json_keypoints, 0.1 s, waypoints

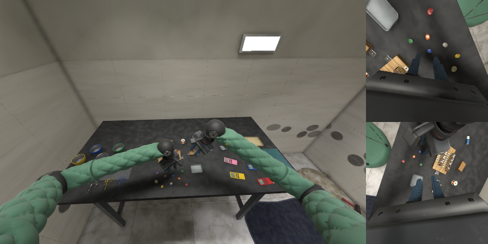R 588 -57 221, 12 41 -90, 72 59 37, 24. L 568 68 71, 1 -11 -99, -69 72 -9, 32. Camera 148 0 772, 79 0 -61, 1 -100 0
{"right": {"points": [573.4, -106.3, 329.9, 572.7, -70.1, 213.4, 604.0, -44.2, 229.4]}, "left": {"points": [567.4, 81.1, 190.7, 550.5, 86.5, 69.2, 586.1, 48.9, 73.7]}}

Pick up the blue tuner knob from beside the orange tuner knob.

{"right": {"points": [568.3, -110.3, 330.8, 568.1, -74.7, 214.1, 599.0, -48.4, 230.2]}, "left": {"points": [565.1, 65.8, 160.4, 551.1, 88.1, 40.5, 578.8, 44.1, 40.4]}}
